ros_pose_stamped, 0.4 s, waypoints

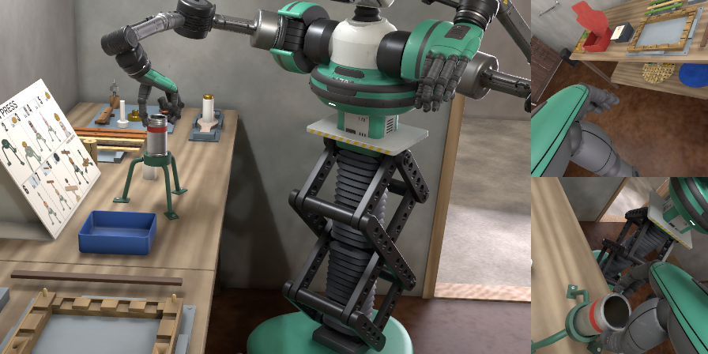R 491 -279 1021, 1 2 -100, -97 23 -1, 53, tips 15 13 125, 23 81 126, 6 80 125, -10 40 66, -21 40 59. L 418 398 1198, 0 0 -100, -100 0 0, 96, tips 15 12 123, 21 -106 124, 4 -106 125, -13 -107 122, -28 -104 102. Base. Camera 1531 911 1472, -73 -59 -35, -64 76 5
right_pose: {position: {x: 0.4908, y: -0.2791, z: 1.0210}, orientation: {x: -0.619, y: 0.785, z: 0.003, w: 0.010}}
right_gripper: {position: 0.0528}
right_thumb: {thumb_x: 0.0153, thumb_y: 0.0127, thumb_z: 0.1246}
right_index: {index_x: 0.0232, index_y: 0.0807, index_z: 0.1259}
right_middle: {middle_x: 0.0064, middle_y: 0.0803, middle_z: 0.1254}
right_ring: {ring_x: -0.0096, ring_y: 0.0403, ring_z: 0.0660}
right_little: {little_x: -0.0214, little_y: 0.0395, little_z: 0.0594}
left_pose: {position: {x: 0.4183, y: 0.3978, z: 1.1979}, orientation: {x: -0.707, y: 0.707, z: -0.002, w: 0.000}}
left_gripper: {position: 0.0960}
left_thumb: {thumb_x: 0.0150, thumb_y: 0.0120, thumb_z: 0.1231}
left_index: {index_x: 0.0211, index_y: -0.1057, index_z: 0.1242}
left_middle: {middle_x: 0.0040, middle_y: -0.1062, middle_z: 0.1253}
left_ring: {ring_x: -0.0125, ring_y: -0.1069, ring_z: 0.1215}
left_little: {little_x: -0.0281, little_y: -0.1044, little_z: 0.1022}
base: {forward: 0.0000, left: 0.0000, turn_left: 0.000}

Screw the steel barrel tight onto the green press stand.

right_pose: {position: {x: 0.4899, y: -0.2807, z: 1.0218}, orientation: {x: -0.660, y: 0.752, z: -0.002, w: 0.003}}
right_gripper: {position: 0.0522}
right_thumb: {thumb_x: 0.0151, thumb_y: 0.0133, thumb_z: 0.1245}
right_index: {index_x: 0.0232, index_y: 0.0808, index_z: 0.1259}
right_middle: {middle_x: 0.0063, middle_y: 0.0804, middle_z: 0.1250}
right_ring: {ring_x: -0.0097, ring_y: 0.0402, ring_z: 0.0653}
right_little: {little_x: -0.0212, little_y: 0.0395, little_z: 0.0591}
left_pose: {position: {x: 0.4176, y: 0.3977, z: 1.1980}, orientation: {x: -0.707, y: 0.707, z: -0.002, w: 0.000}}
base: {forward: 0.0001, left: 0.0000, turn_left: 0.000}
